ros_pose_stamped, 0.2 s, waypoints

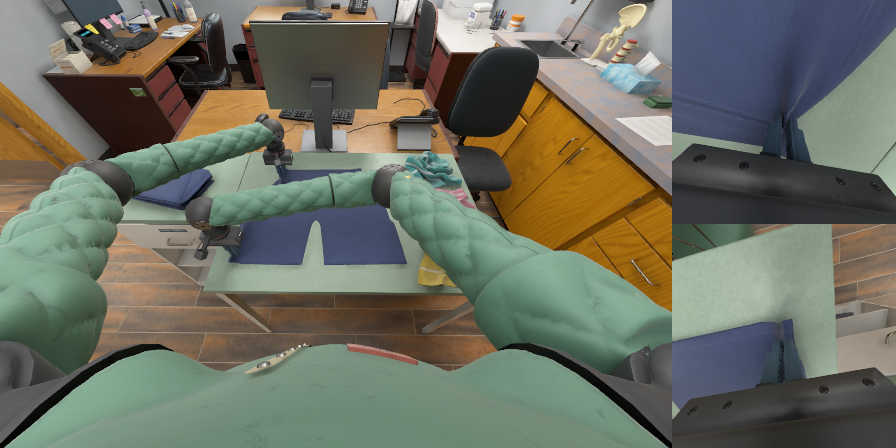R 501 350 831, 0 0 -100, 1 100 0, 4. L 884 237 823, 0 0 -100, 1 100 0, 8. Base. Head 0 54. Camera 139 7 1508, 57 0 -82, 0 -100 0
right_pose: {position: {x: 0.5008, y: 0.3497, z: 0.8306}, orientation: {x: 0.004, y: 1.000, z: 0.001, w: 0.000}}
right_gripper: {position: 0.0039}
left_pose: {position: {x: 0.8835, y: 0.2373, z: 0.8226}, orientation: {x: -0.004, y: -1.000, z: -0.001, w: 0.000}}
left_gripper: {position: 0.0081}
base: {forward: 0.0000, left: 0.0000, turn_left: 0.000}
head: {pan: -0.002, tilt: 0.949}

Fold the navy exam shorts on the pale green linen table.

right_pose: {position: {x: 0.5009, y: 0.3351, z: 0.8885}, orientation: {x: 0.000, y: 1.000, z: 0.000, w: -0.001}}
right_gripper: {position: 0.0000}
left_pose: {position: {x: 0.8817, y: 0.2295, z: 0.8583}, orientation: {x: 0.000, y: -1.000, z: -0.001, w: 0.001}}
left_gripper: {position: 0.0070}
base: {forward: 0.0001, left: -0.0002, turn_left: 0.000}
